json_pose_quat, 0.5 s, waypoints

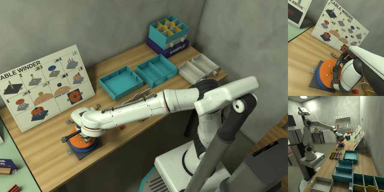R 385 473 873, 1 0 -100, 100 2 1, 13, tips 21 41 154, 25 88 157, 9 64 89, -15 61 79, -31 59 72. Base. Camera -264 582 1913, 54 -35 -77, -47 -88 7
{"arm": {"position": [0.385, 0.473, 0.873], "rotation": [0.004, 0.702, 0.712, 0.005], "gripper": 0.013, "thumb": [0.021, 0.041, 0.154], "index": [0.025, 0.088, 0.157], "middle": [0.009, 0.064, 0.089], "ring": [-0.015, 0.061, 0.079], "little": [-0.031, 0.059, 0.072]}, "base": [0.000, 0.000, 0.000]}

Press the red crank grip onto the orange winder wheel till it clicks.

{"arm": {"gripper": 0.021, "thumb": [0.024, 0.037, 0.155], "index": [0.023, 0.096, 0.157], "middle": [0.009, 0.061, 0.102], "ring": [-0.015, 0.057, 0.088], "little": [-0.031, 0.057, 0.078]}}
